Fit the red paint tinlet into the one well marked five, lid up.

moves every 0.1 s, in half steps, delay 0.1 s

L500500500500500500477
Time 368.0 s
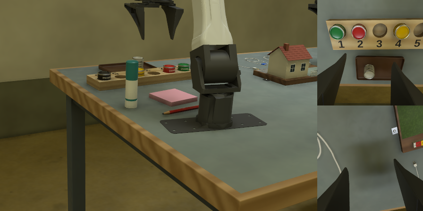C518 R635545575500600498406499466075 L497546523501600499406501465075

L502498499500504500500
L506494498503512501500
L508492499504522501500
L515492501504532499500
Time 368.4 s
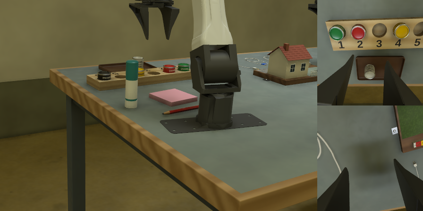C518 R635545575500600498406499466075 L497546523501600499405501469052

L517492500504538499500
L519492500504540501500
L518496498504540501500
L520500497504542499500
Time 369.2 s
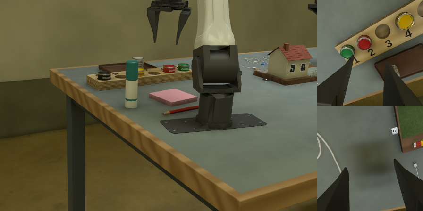C518 R635545575500600498406499466075 L503549522502600498402502519052

L515530501506540498500
L513526500504538499500
L511520502504532499500
L510514503504522499500
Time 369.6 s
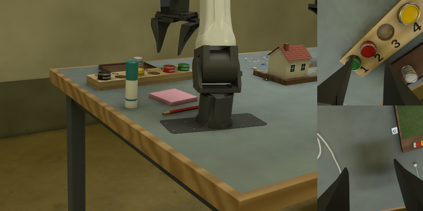C518 R635545575500600498406499466075 L505555522503600498410503543052

L506506504504514501500
hold
hold
L503496503504502499500
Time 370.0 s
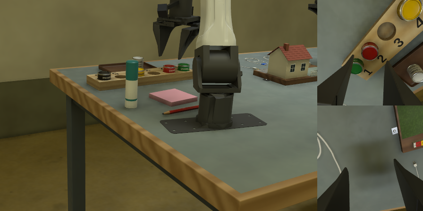C518 R635545575500600498406499466075 L505557522503600498413503549052

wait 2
L501510502502502499500
L497532499499500498500
L499544498497500497500
L499546498
L499542498
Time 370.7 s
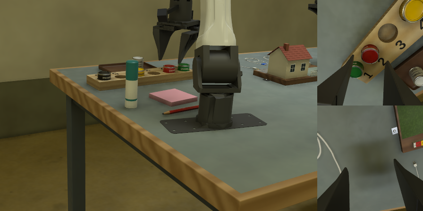C518 R635545575500600498406499466075 L505560522503600498413503549052

L501532496
L499524498
L499516498
hold
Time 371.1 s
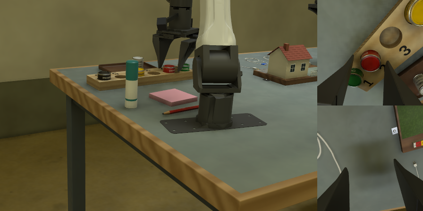C518 R635545575500600498406499466075 L505565522503600497413504549052

hold
L499512498499500498475
hold
hold
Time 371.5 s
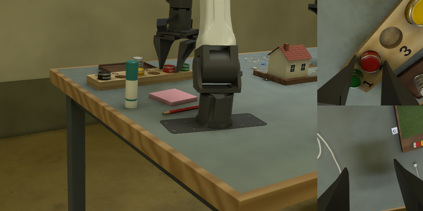C518 R635545575500600498406499466075 L505566522503600497413504549035

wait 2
L500496500499500498495
L501474502504500499500
L499458504
L498450505
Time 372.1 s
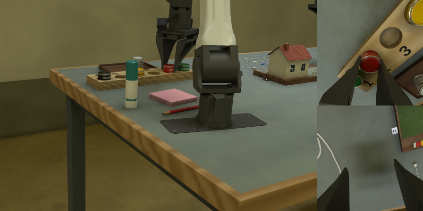C518 R635545575500600498406499466075 L505565521503600497413504549031

L500442506504500501500
L503432503502502506500
L487434494499500509500
L464446481498500511500
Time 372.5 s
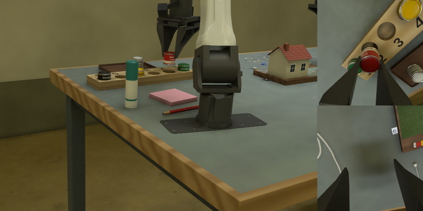C518 R635545575500600498406499466075 L505556522501600496413503550031

L444466466495500510500
L427484455495500510500
L418496446496500512500
L417504436494500513500
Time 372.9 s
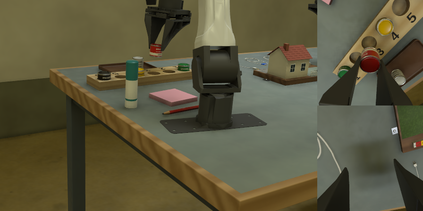C518 R635545575500600498406499466075 L494552515495600492413499549031

L423510442493502511500
L432516456493502511500
L447522469494502508500
L462526477494502506500
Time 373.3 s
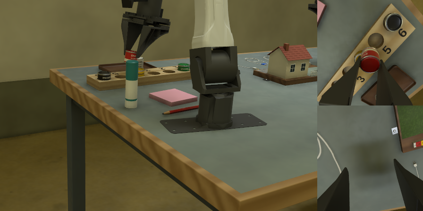C518 R635545575500600498406499466075 L480555506489599487413497549031

L478524484492500503500
hold
L492512496
hold
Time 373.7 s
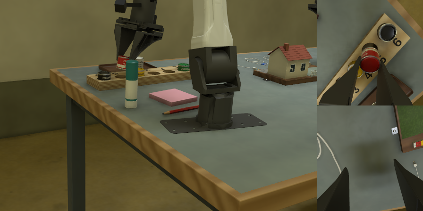C518 R635545575500600498406499466075 L477558503488598484413497549031

hold
L492514496
L489524493497502503500
L490530491
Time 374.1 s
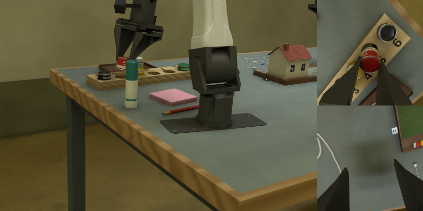C518 R635545575500600498406499466075 L477558503488598485413497549031

L493530492
L499526496
L507520502
L512518504
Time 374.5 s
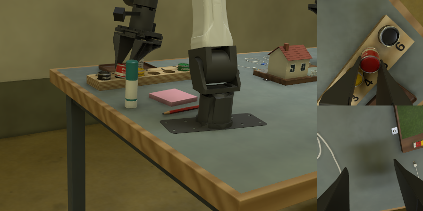C518 R635545575500600498406499466075 L477563503487598484414496550031

L515520506499500496500
L510514503504500492500
L501506502513500489500
L498506501518500483500
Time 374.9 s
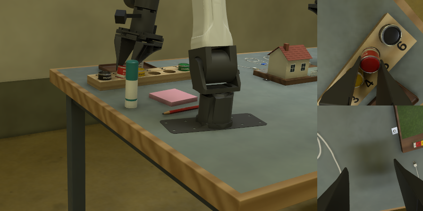C518 R635545575500600498406499466075 L478564503487598485413497550031

L496504501521498480500
L494504502519500483500
L494506500519500487500
L494504500514500491500
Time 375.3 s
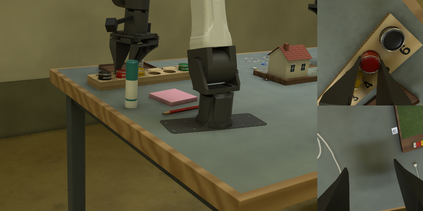C518 R635545575500600498406499466075 L477566503500600495413502549031

hold
L496502501
hold
L500500500500500500500
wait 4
L500500500500500500514
hold
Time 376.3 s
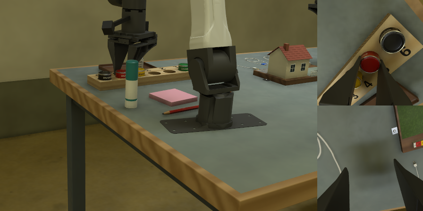C518 R635545575500600498406499466075 L477566503503600498413503549031

hold
hold
L498492501502500499500
L496474501504500501500
L496452501
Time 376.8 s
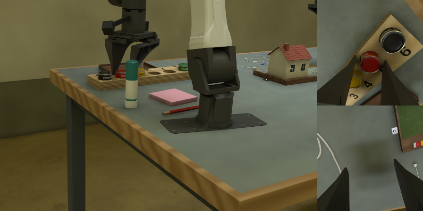C518 R635545575500600498406499466075 L477566503503600498413504549045

L497434503
L503422503505502502500
L514416497504504501500
L522420490
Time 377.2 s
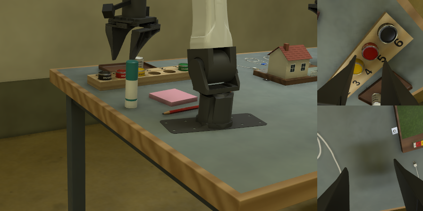C518 R635545575500600498406499466075 L477557503503600498413503550045

L526432485
L524450483503500501500
hold
L508482499
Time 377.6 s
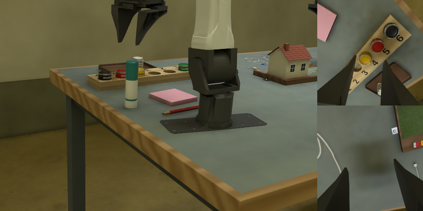C518 R635545575500600498406499466075 L481546500503600499414503550045

hold
hold
hold
hold
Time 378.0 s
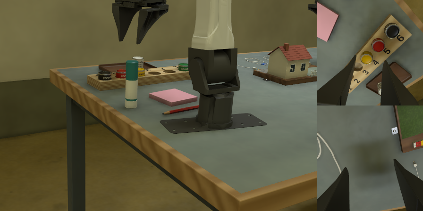C518 R635545575500600498406499466075 L481545499503600499414503550045

hold
hold
hold
hold
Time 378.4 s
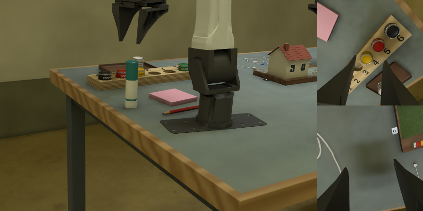C518 R635545575500600498406499466075 L481545499503600499414503550045

done
